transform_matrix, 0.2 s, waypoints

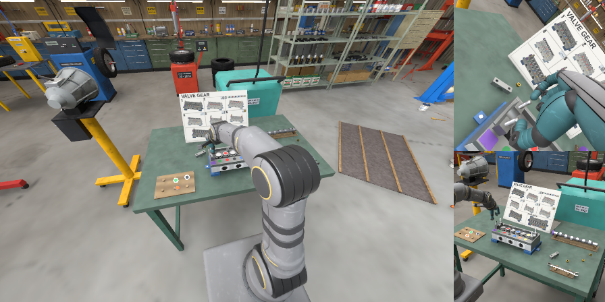R 549 86 155, 5 3 -100, 99 12 6, 22, tips 14 15 91, 14 63 91, 5 37 62. Base. Camera 19 139 652, 70 -18 -70, -24 -97 0
matrix: -0.120 0.991 0.052 0.549 0.992 0.118 0.032 0.086 0.025 0.055 -0.998 0.155; gripper: 0.022; thumb: 0.014 0.015 0.091; index: 0.014 0.063 0.091; middle: 0.005 0.037 0.062
base: 0.000 0.000 0.000

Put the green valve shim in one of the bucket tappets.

matrix: -0.417 0.906 0.073 0.539 0.909 0.416 0.021 0.133 -0.011 0.075 -0.997 0.180; thumb: 0.014 0.015 0.090
